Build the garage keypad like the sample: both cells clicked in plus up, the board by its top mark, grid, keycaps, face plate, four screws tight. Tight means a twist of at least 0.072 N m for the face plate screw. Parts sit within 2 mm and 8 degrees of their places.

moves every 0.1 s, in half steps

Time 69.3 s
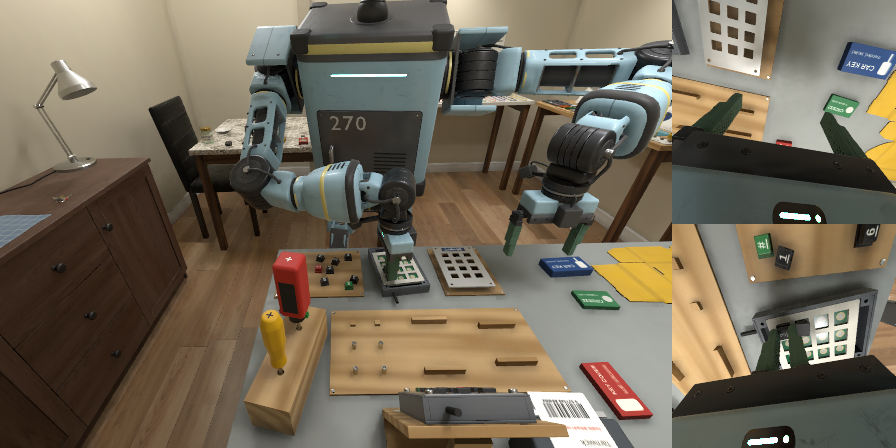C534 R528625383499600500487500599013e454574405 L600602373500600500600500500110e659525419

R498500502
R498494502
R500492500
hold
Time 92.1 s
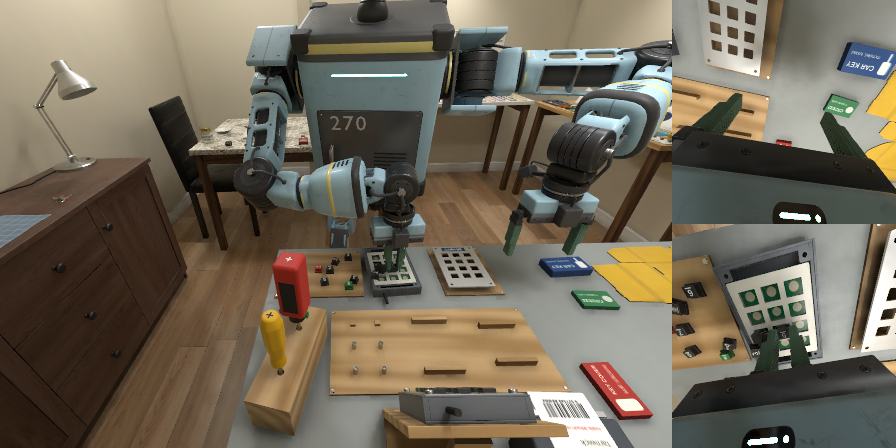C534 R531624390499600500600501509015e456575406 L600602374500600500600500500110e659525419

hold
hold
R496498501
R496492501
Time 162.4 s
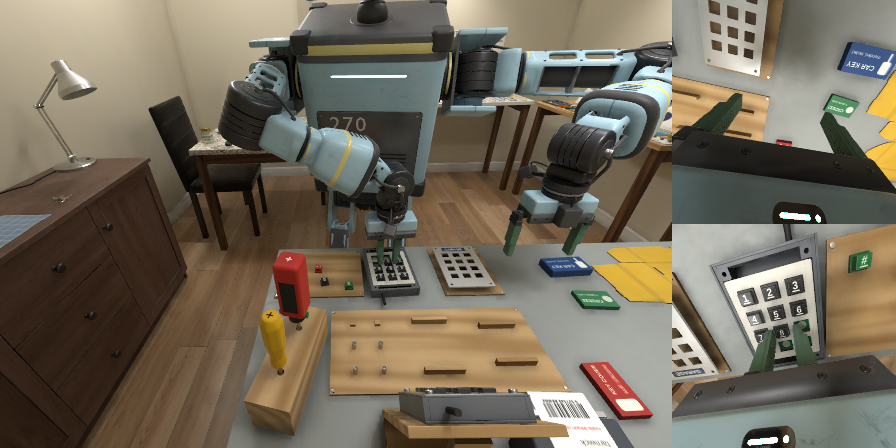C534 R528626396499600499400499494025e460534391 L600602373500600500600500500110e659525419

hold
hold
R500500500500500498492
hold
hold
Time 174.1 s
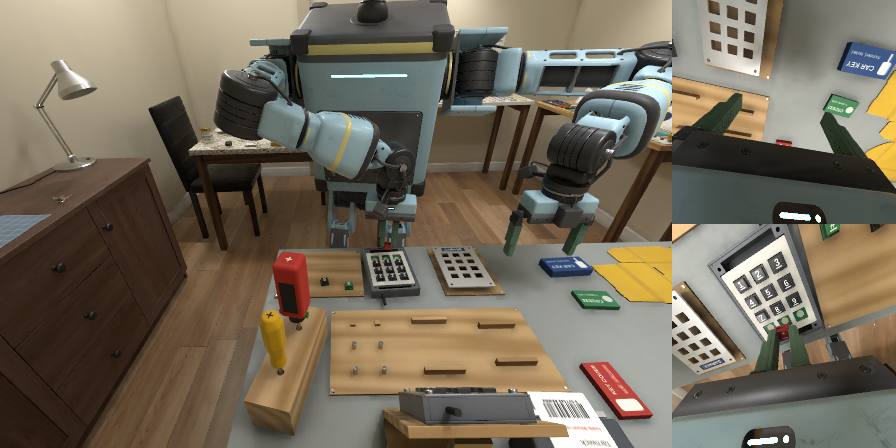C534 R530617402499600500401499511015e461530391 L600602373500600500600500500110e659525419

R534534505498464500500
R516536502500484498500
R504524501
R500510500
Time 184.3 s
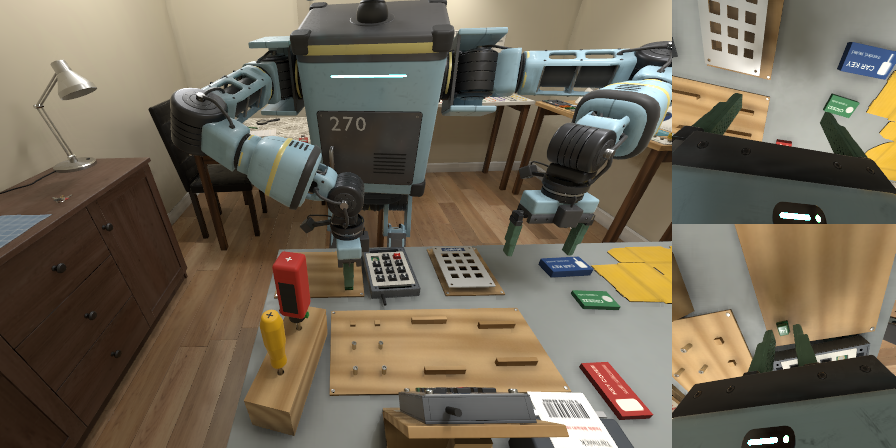C534 R503625380500600500495500600026e435537395 L600602373500600500600500500110e659525419

hold
R502506500500500500495
R502514500
R502518500
R500514498e506502499
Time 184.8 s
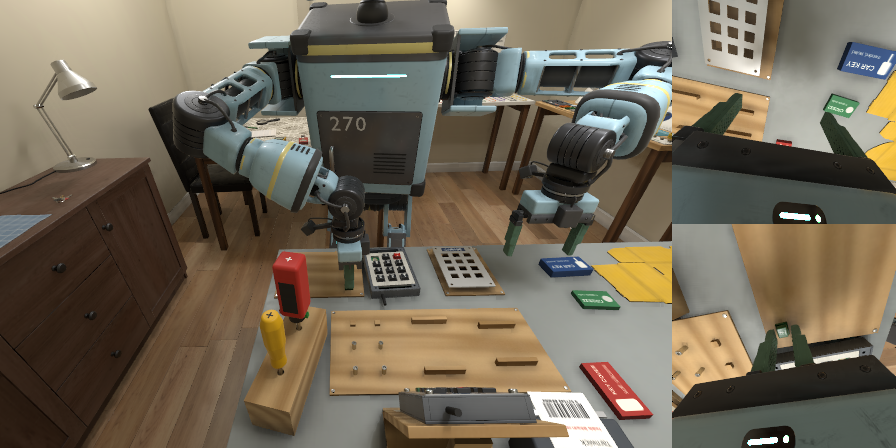C534 R503628380500600500495500600021e435539395 L600602373500600500600500500110e659525419

R500508498
hold
hold
R500500500500500500489
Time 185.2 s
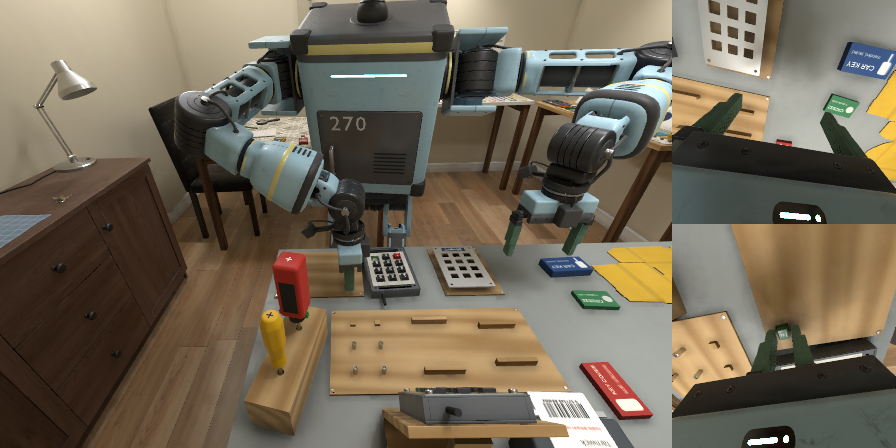C534 R504629380500600500495500600021e436539395 L600602373500600500600500500110e659525419

hold
hold
hold
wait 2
R500476502
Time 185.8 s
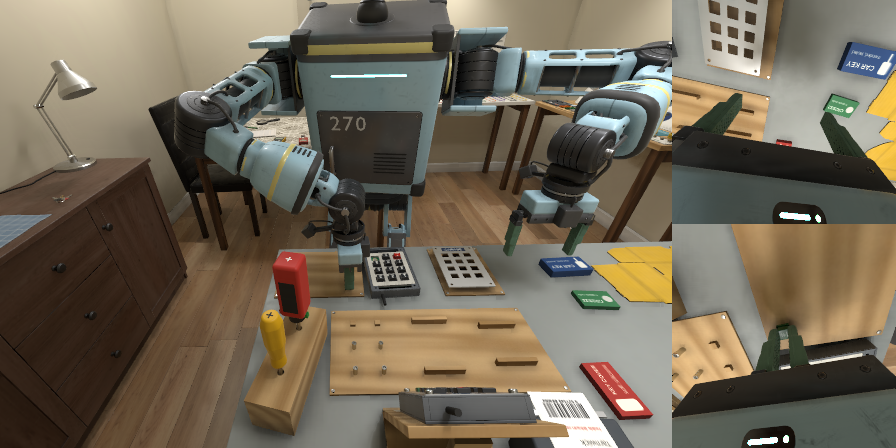C534 R504628380500600500495500600013e436539395 L600602373500600500600500500110e659525419

R501454504
R519446525
R541454552
R557472568500498502500e544486488
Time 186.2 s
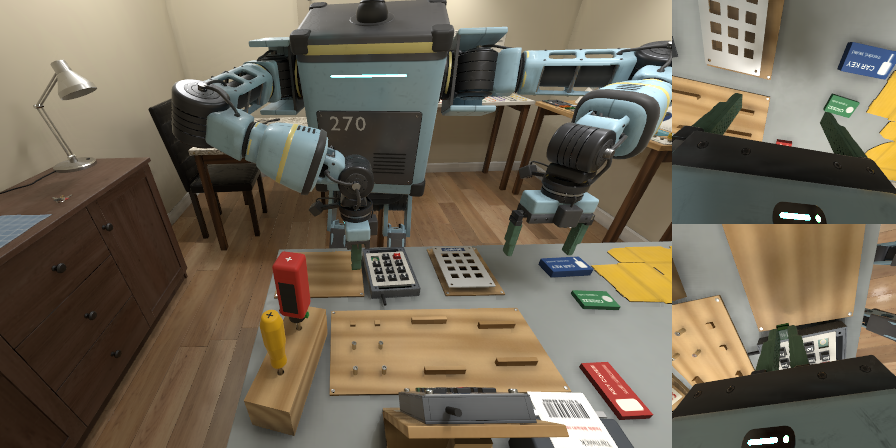C534 R509618387500600499495501600013e437533394 L600602373500600500600500500110e659525419

R560492575e558498488
R553506568e556510490
R543516554
R526528532
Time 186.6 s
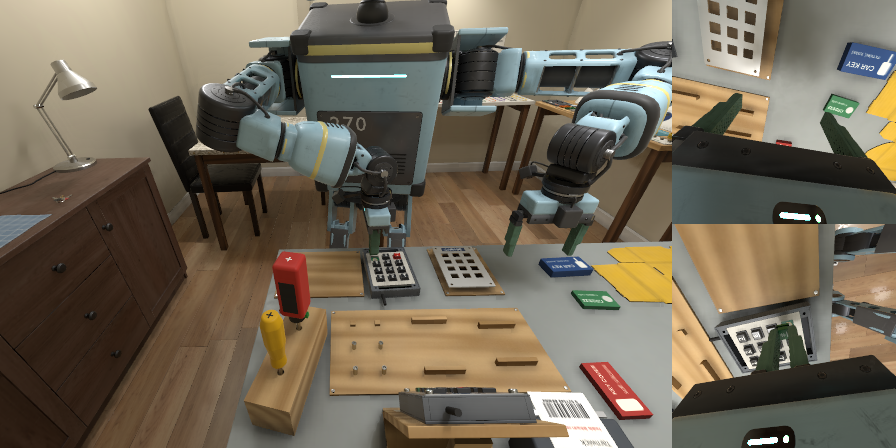C534 R520620400499600499494501600013e448535392 L600602373500600500600500500110e659525419

R510532514
R503524505
hold
hold
hold
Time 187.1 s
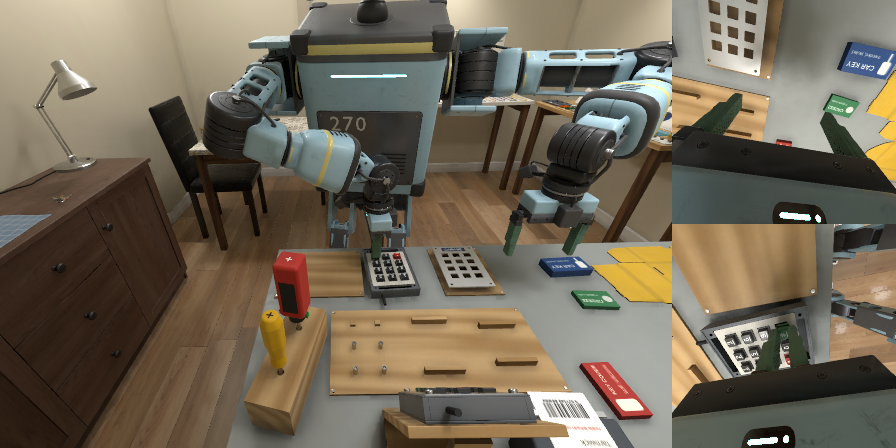C534 R521624401499600499494501600013e451539392 L600602373500600500600500500110e659525419

R498500498500498500500
R499502496
hold
R500504500
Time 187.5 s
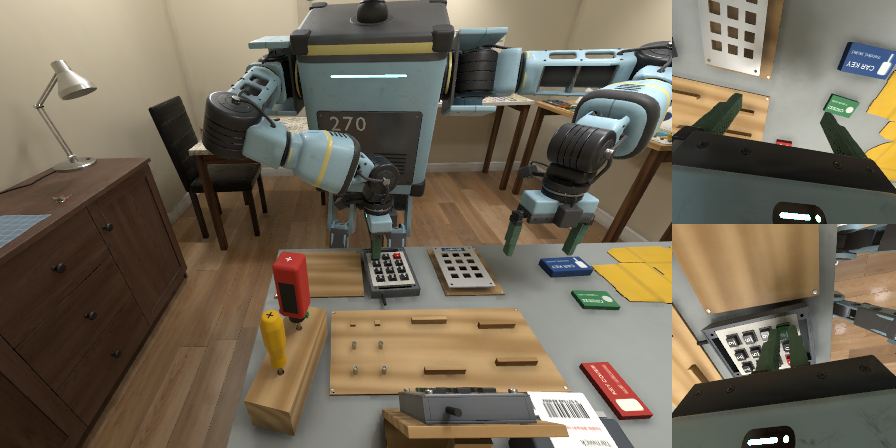C534 R521624401499600499493501600013e450539392 L600602373500600500600500500110e659525419

R500508500
R500510500
hold
hold
R500502500
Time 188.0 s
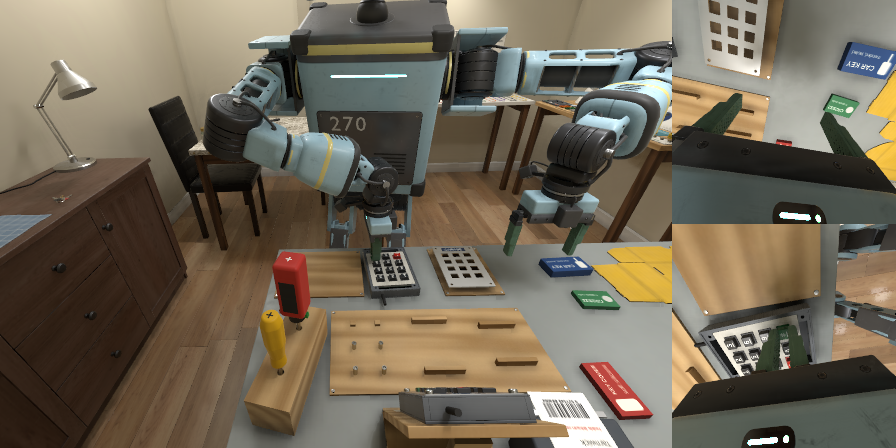C534 R521625401499600499493501600013e451540392 L600602373500600500600500500110e659525419

hold
hold
hold
R500500500500500500510
hold
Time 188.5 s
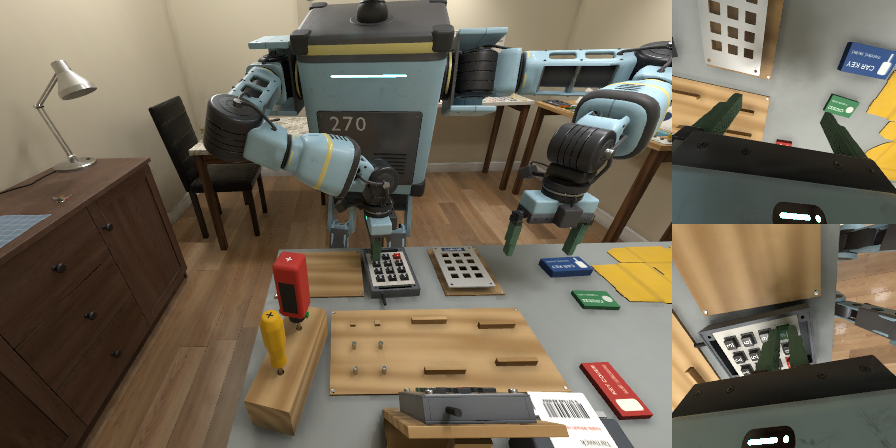C534 R521626401499600499493501600016e451540392 L600602373500600500600500500110e659525419

hold
R500500500
hold
R500500500500500500492
hold
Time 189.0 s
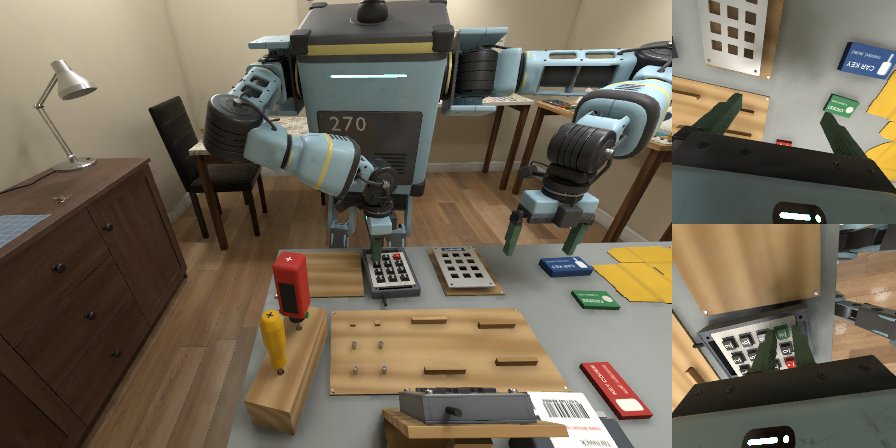C534 R521625401499600499493501600016e451540392 L600602373500600500600500500110e659525419

hold
hold
hold
R500474500 L486508514
R492448499500496500500 L467518532
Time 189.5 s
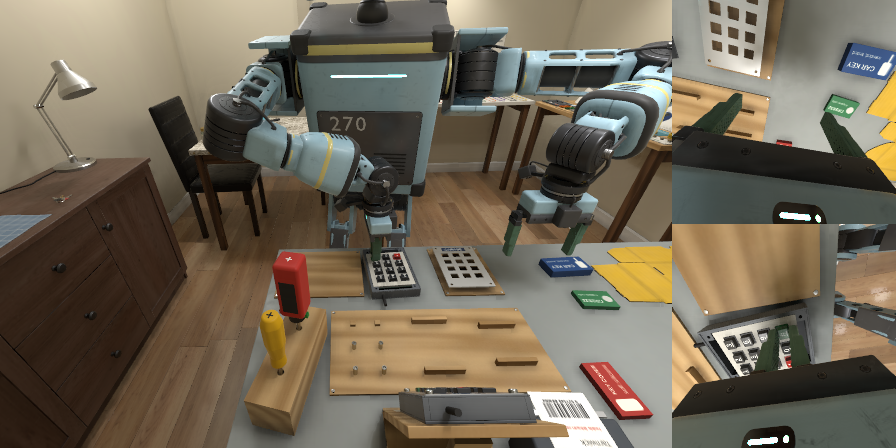C534 R521624401499600499493501600015e450539392 L599602374500600500600500500110e659525418

R457442492500476500500 L451528550
R419450487500454500540e422442511 L439534558e482514467
R398460482500442500540e404442521 L433538563e476516456
R394468481500438500540e399450532 L432538565
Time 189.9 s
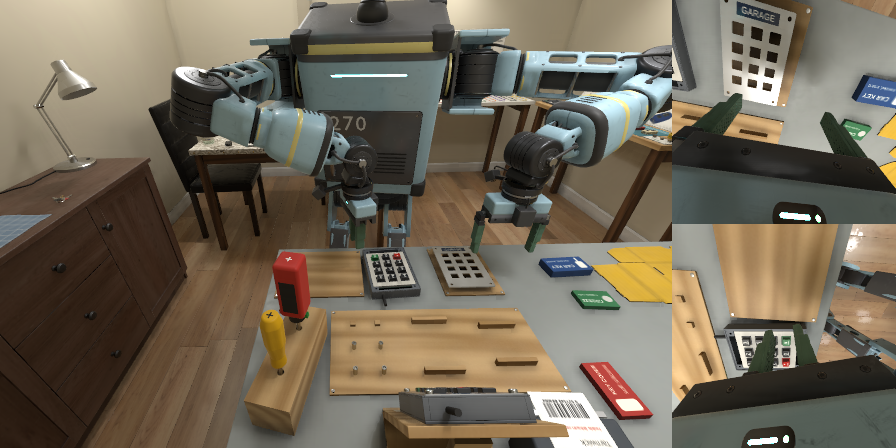C534 R506612398500600499465501594034e435527395 L587609386500600499600500500110e655527411

R391474483500436500526e397460542 L437538564
R392472481500436500500e400460551 L441534559
R392474481500438502500e405466558 L458534543
R394474481500438502500e410468564 L474530525
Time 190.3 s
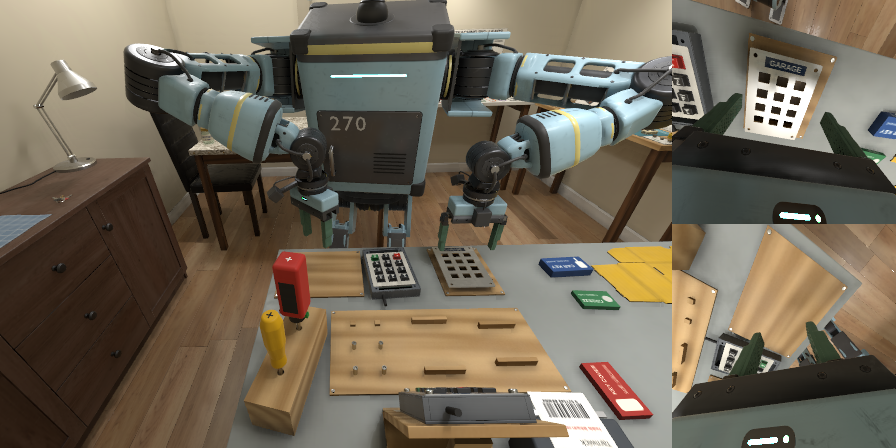C534 R482606394500600499426500568060e413519406 L575617399500600499600500500110e646532399

R396474481500438500500e418472569 L490518511
R400476482500440500500
R419480485500450502500
R443484488500464502500
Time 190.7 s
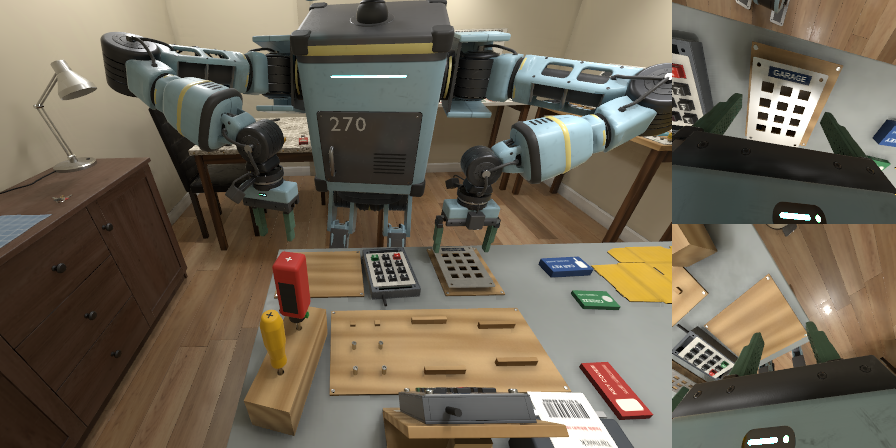C534 R461601391500600500405500531060e397514420 L574620400500600499600500500110e645534397

R471494494500482502500
R490498497
hold
R500500500500500500500
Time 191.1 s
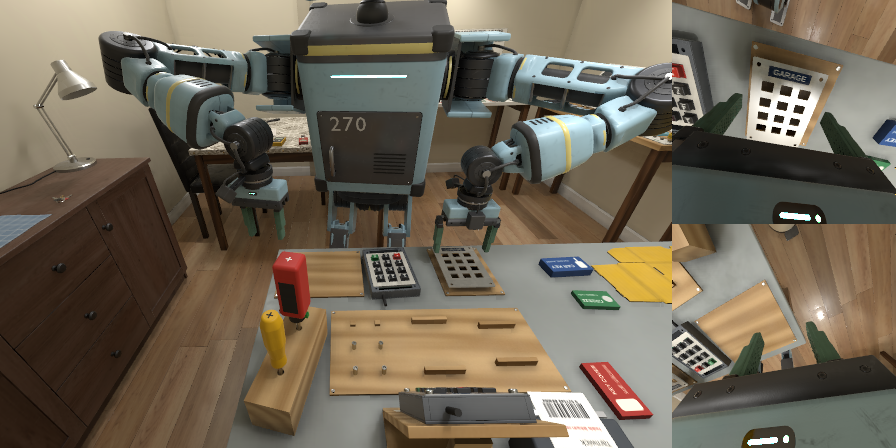C534 R458600390500600500403500523060e395514423 L574620400500600499600500500110e645534397

hold
hold
R500500500 L498518500
L498532498502500498500
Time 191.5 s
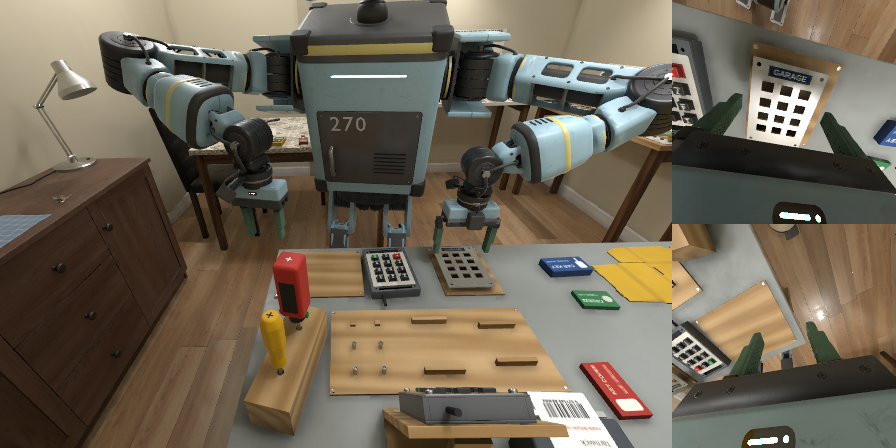C534 R457600390500600500403500523060e395514423 L574621400500600499600500500110e644534397

L500534498
L500528500
L500516502e499516504
L500504500
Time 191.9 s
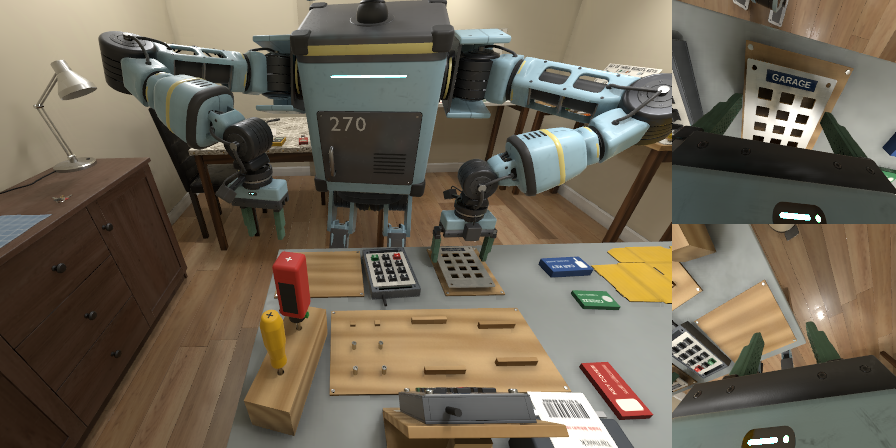C534 R457600390500600500403500523060e395514423 L573627400501600501600499500110e643538396

hold
hold
L500500500500500500488
hold
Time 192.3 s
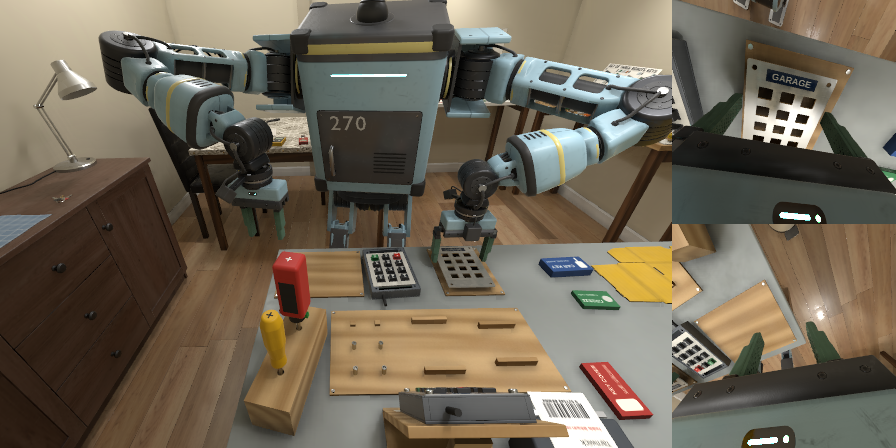C534 R457600390500600500403500523060e395514423 L573627400501600501600499500106e643538396

hold
hold
hold
L500500500500500500493
L500500500500500500504
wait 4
L500474500
L496446499500506500500
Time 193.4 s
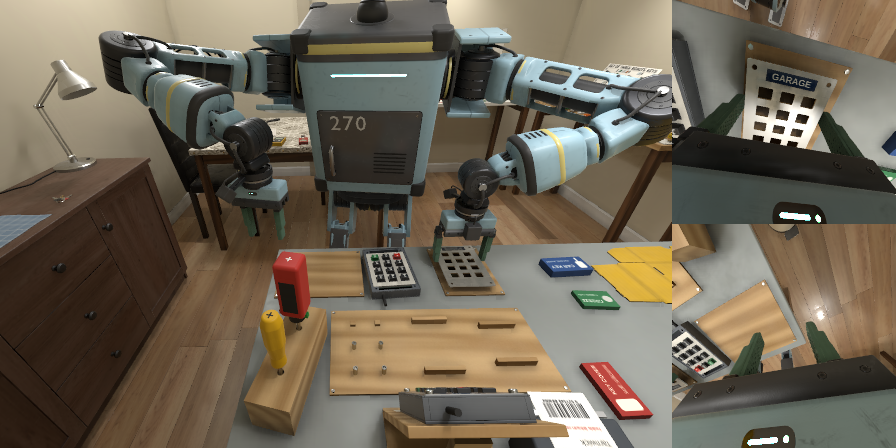C534 R457600390500600500403500523060e395514423 L574625400501600501600499500104e643537396

L478438495500540500500
L463448493500576500500e467462463
L451468489500598498500e445466446
L447488489500604498500e435474445
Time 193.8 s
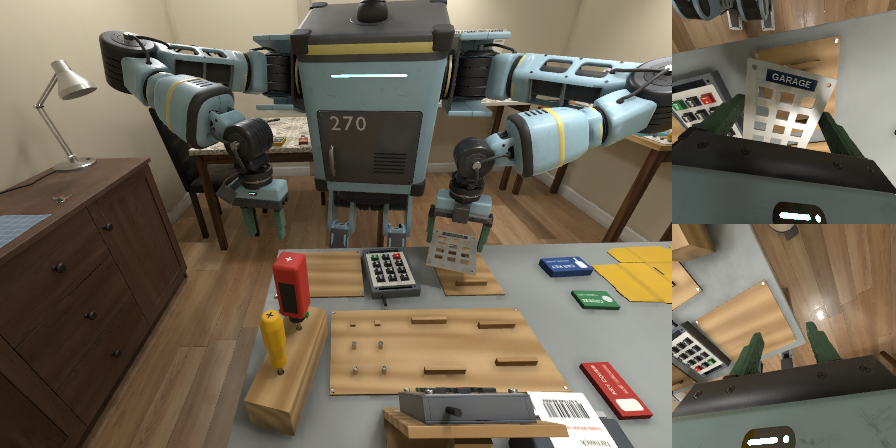C534 R457600390500600500403500523060e395514423 L567614398501600500588499453104e637530390

L447498489500604500500e432480450
L447498489500604500500e434480454
L447500489500606500500e431480458
L445498488500606500500e432476464
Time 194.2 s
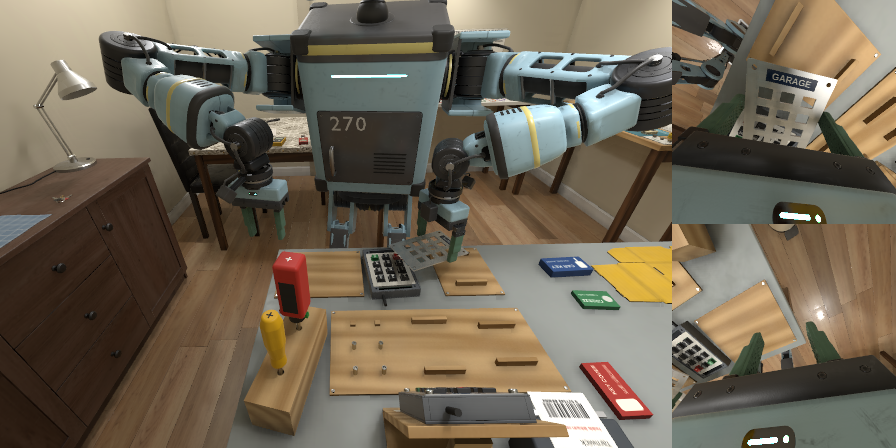C534 R457600390500600500403500523060e395514423 L555614396501600500529500404104e622526380

L447498489500606500500e433478471
L447498489500606500500e433476475
L449502489500606500500e434480479
L447498487500606500500e436478483
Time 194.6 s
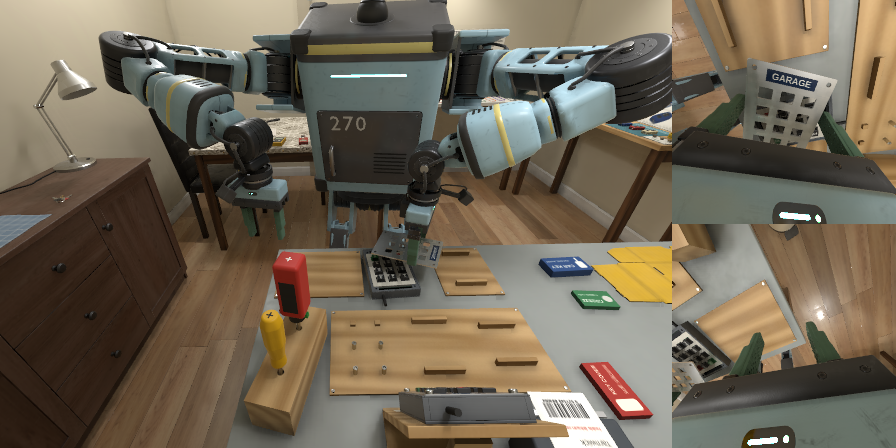C534 R457600390500600500403500523060e395514423 L543614393502600500451500413104e607521374

L447500489500606500500e437482485
L449504489500604500500e439486488
L455514490500592500500e445496490
L463526493500576502500e454508494
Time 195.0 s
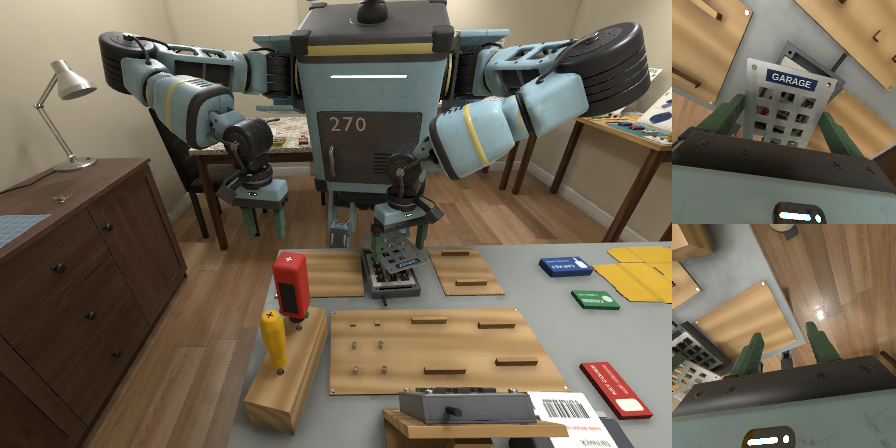C534 R457600390500600500403500523060e395514423 L532615391502600499405501470104e594518371

L476536497500548502500
L488538498500524500500
L496526499
hold
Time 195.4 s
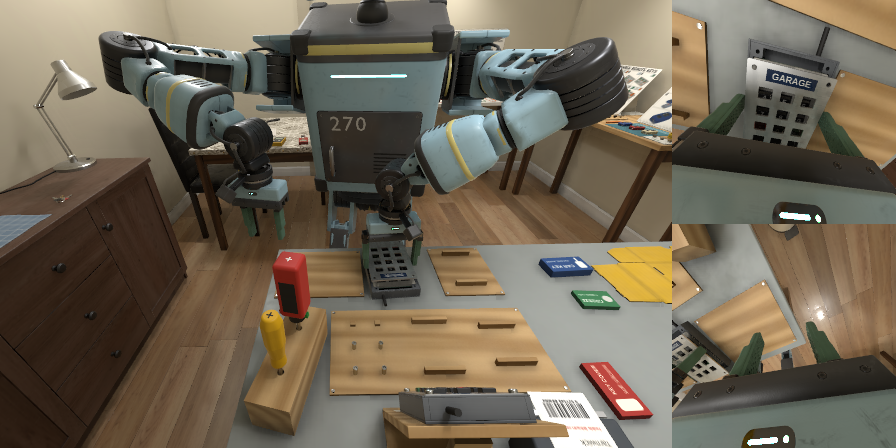C534 R457600390500600500403500523060e395514423 L529623391501600499400501494104e588522371

hold
hold
L502500486
L504502474502498500500
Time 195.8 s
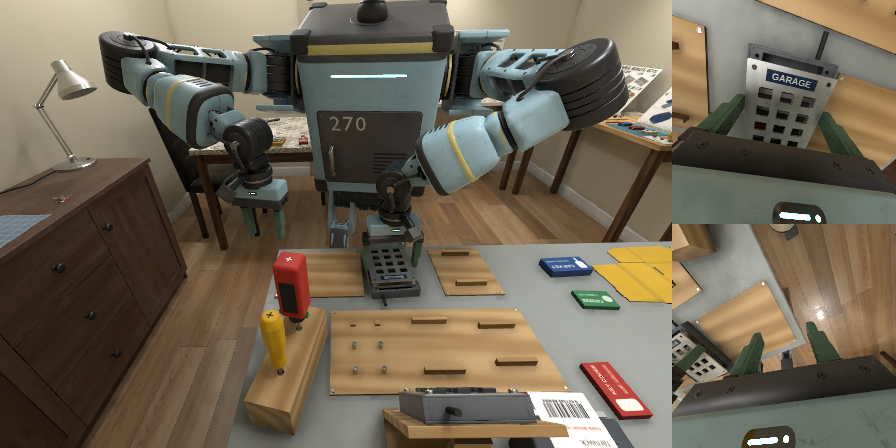C534 R457600390500600500403500523060e395514423 L529623389501600499400501494104e589522371

L503504480
hold
L500502500
L500502500
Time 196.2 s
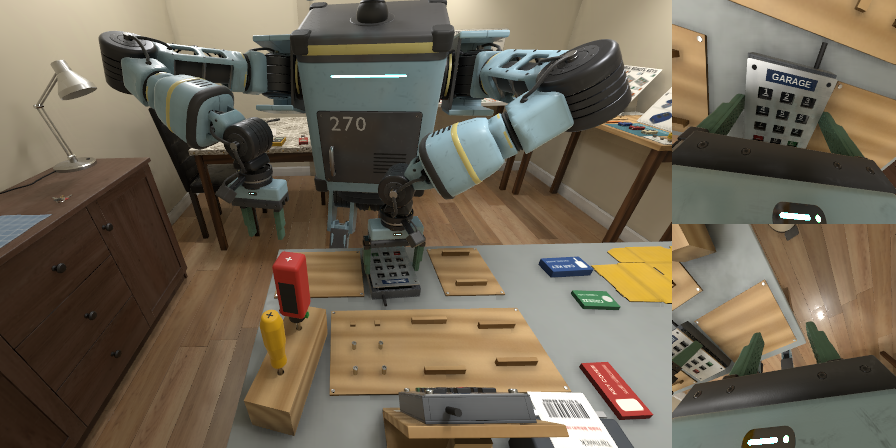C534 R457600390500600500403500523060e395514423 L529623387501600500400501493104e590523371

L500504500
L500504500
L500506500
L500506500
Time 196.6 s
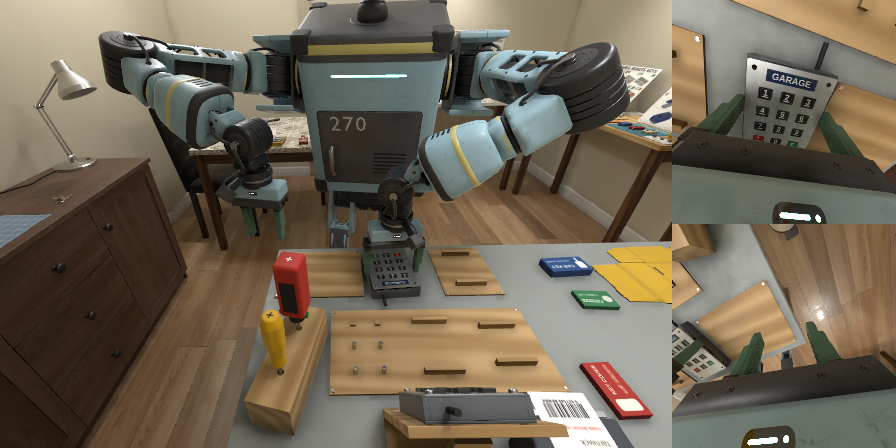C534 R457600390500600500403500523060e395514423 L529625387501600500400501493104e590524371

L500504500
L500502500
L500502500
L500502500
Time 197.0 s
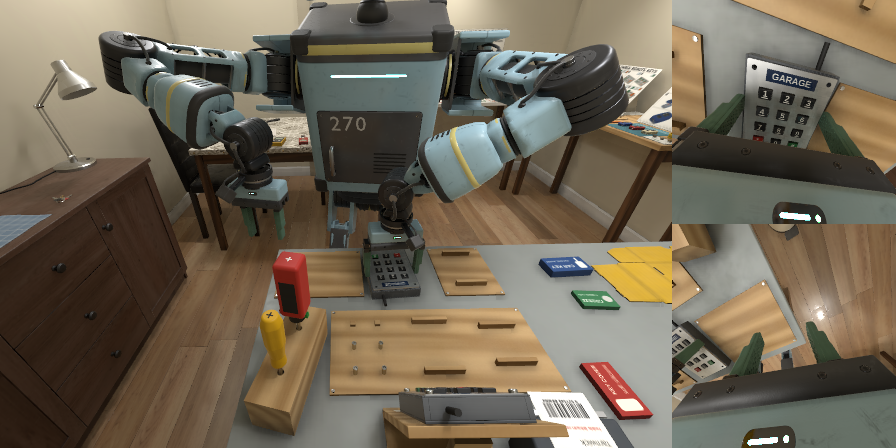C534 R457600390500600500403500523060e395514423 L529625387501600500400501493104e589524371

hold
hold
L500500500
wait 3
L502500500
hold
L500500500500500500510
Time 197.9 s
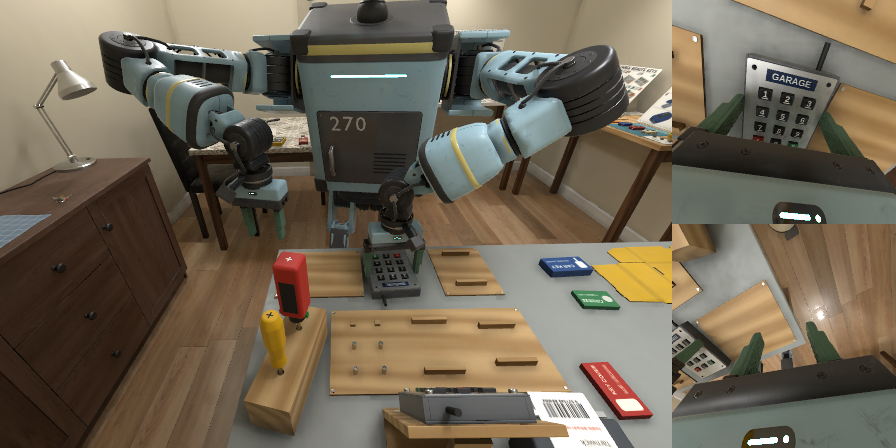C534 R457600390500600500403500523060e395514423 L530626387501600500400501493104e590525371

L500500500500500500505
hold
hold
hold
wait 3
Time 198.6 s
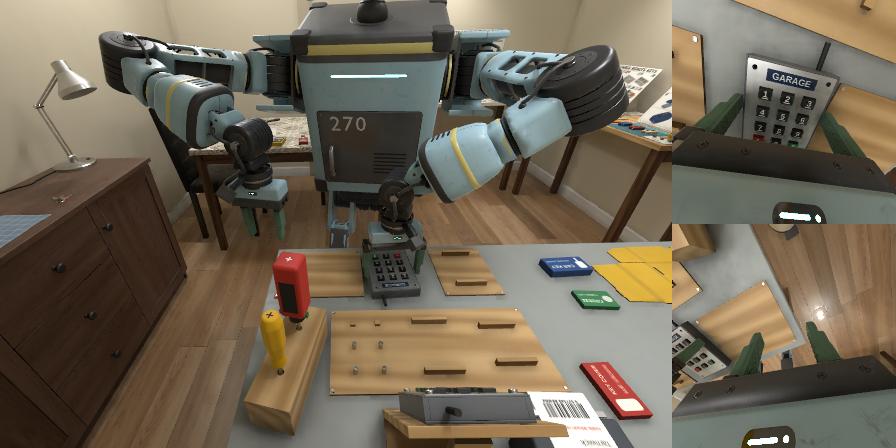C534 R457600390500600500403500523060e395514423 L530626387501600500400501493109e590525371

L500478500
L499460494500494500460
L491460460500464500460
L482474427500432500460e506490501
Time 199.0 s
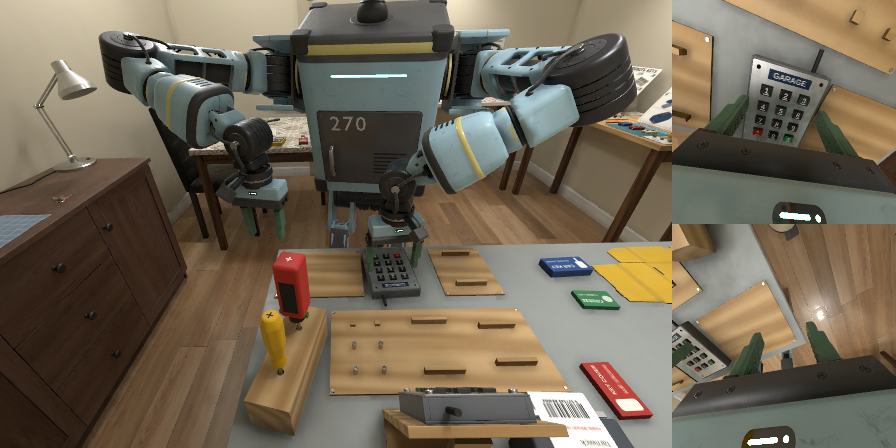C534 R457600390500600500403500523060e395514423 L529619384501600500402501482086e592521371

L477486406500416500460e496500499
L475496404500412500460e488510498
L477500404500412502464e482516498
L477500404500412502500e476518497
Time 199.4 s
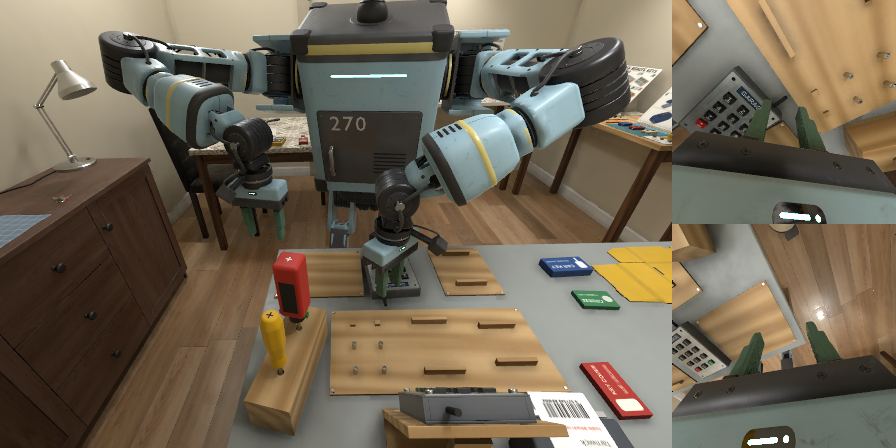C534 R457600390500600500403500523060e395514423 L524618363500600500433501426028e589522371

L477500404500412500500e470520498
L478502408498416500500e464522499
L482510427498434500500e466522499
L487522448498452502500e470526500
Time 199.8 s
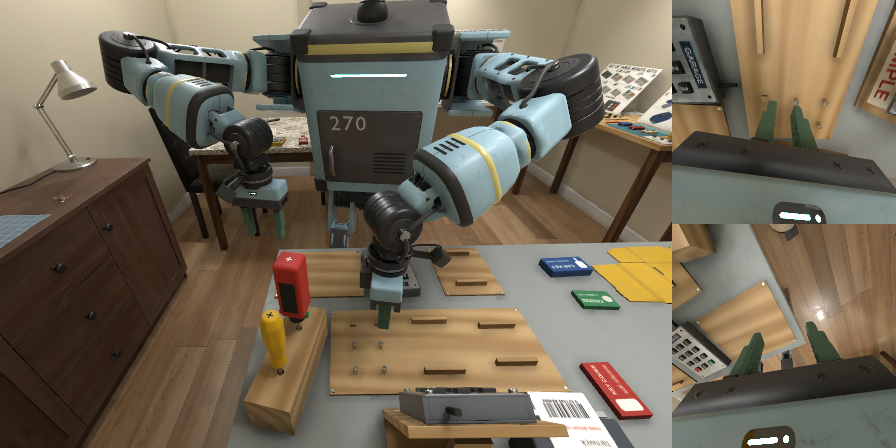C534 R457600390500600500403500523060e395514423 L519618344501600501487501401021e582527370

L494532471498472502500
L496530487498488500500
L500524498500498500500
hold
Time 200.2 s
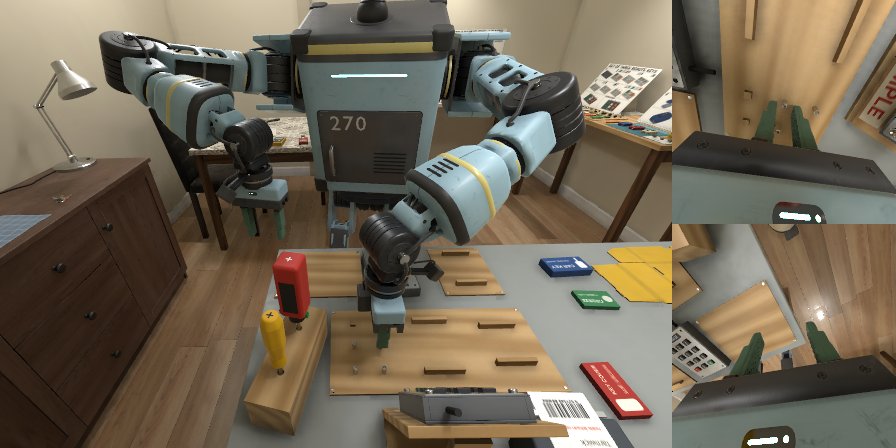C534 R457600390500600500403500523060e395514423 L518625340500600500500500400021e579532371

hold
hold
L500506500500500500494
L498512500
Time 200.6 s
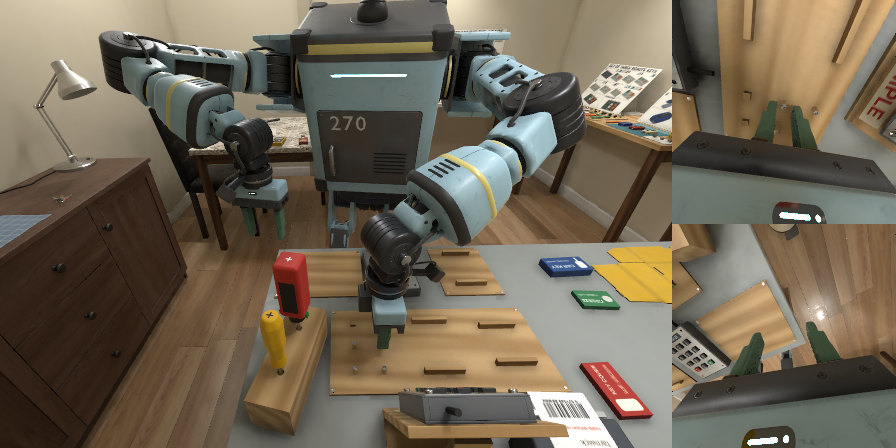C534 R457600390500600500403500523060e395514423 L518625340500600500500500400019e579533371

L498514502
L500512500
L502508500
L500504500
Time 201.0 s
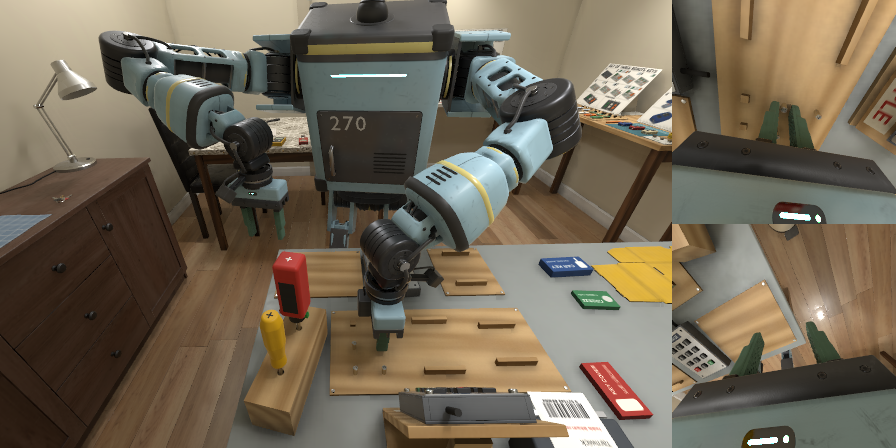C534 R457600390500600500403500523060e395514423 L518628340500600500500500400015e578535371

hold
hold
L500500500500500500493
hold
hold
